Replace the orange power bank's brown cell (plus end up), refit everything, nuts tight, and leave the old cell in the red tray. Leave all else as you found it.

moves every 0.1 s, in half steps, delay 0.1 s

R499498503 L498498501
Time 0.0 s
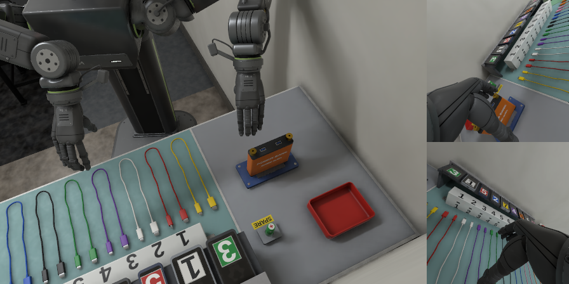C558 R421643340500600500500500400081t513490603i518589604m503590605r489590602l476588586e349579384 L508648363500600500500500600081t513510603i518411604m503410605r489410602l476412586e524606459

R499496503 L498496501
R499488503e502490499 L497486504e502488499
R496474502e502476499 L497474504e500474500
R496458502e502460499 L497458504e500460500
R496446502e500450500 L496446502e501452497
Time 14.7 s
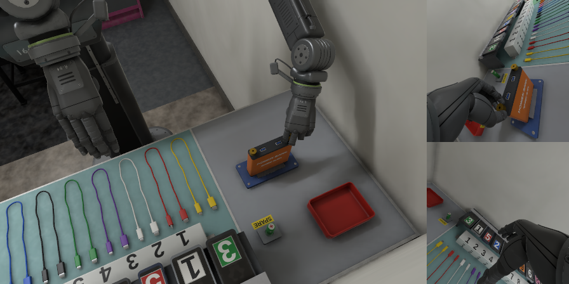C558 R450597323500600500539500408081t513490603i518589604m503590605r489590602l476588586e367532336 L537659354501600503516497599009t513471604i520449605m505450605r492467552l483467546e517594441

L496496500496384500500t501486495m500508496
L497494499495412498500t501495498i499503499m500503498l501500500
L497494499496448497500t501501500i499499500m500499500r500500501l500500501
Lt501501500i499498500
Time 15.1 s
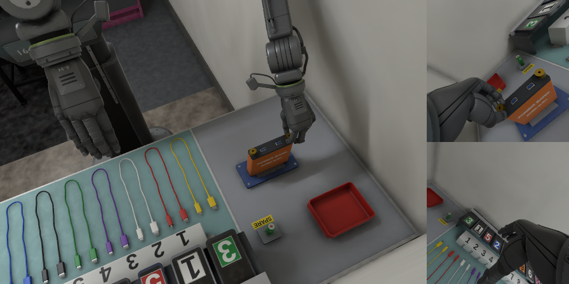C558 R450597323500600500539500408081t513490603i518589604m503590605r489590602l476588586e367532336 L537659354500600501458499591009t512472604i520450605m505450605r492467550l483467545e517592446

Lt500501500i500497500m500498500l500500501
L500496496t500502500i500497500m500498500
L503498489t500504500i500495500m500495500
L499500485t500506500m500494500r500500502l500500501
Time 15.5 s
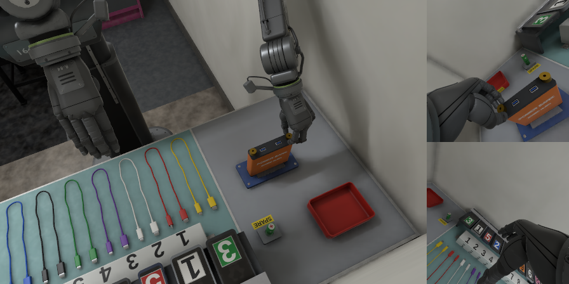C558 R450597323500600500539500408081t513490603i518589604m503590605r489590602l476588586e367532336 L537659353500600501453500588015t512475604i520447605m505448605r492467551l482467546e517592446

L493500481t501505500l500500502
L491498478t501503500l500500503
L493498477r500500502
L502498477
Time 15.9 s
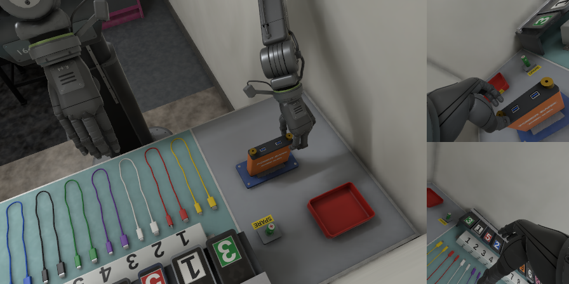C558 R450597323500600500539500408081t513490603i518589604m503590605r489590602l476588586e367532336 L536659350500600501453499588027t513482605i520443605m505442605r492467553l482467548e517594443

L511498481l500500501
L518498486t499496499r500499501
L522498495t498495499
L521498505
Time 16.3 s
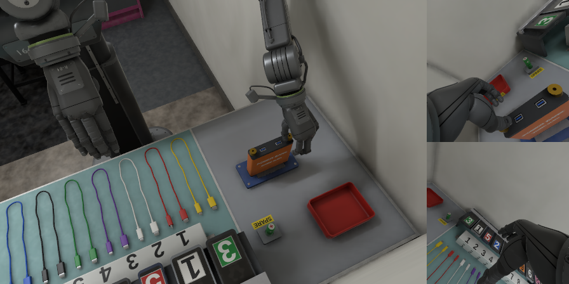C558 R450597323500600500539500408081t513490603i518589604m503590605r489590602l476588586e367532336 L538659347500600501453499588028t517484605i520443605m505442605r492466555l482467550e518595440

L521498514t494494499
L516500523t490494499
L510500529500500500500
L498502532t487502500
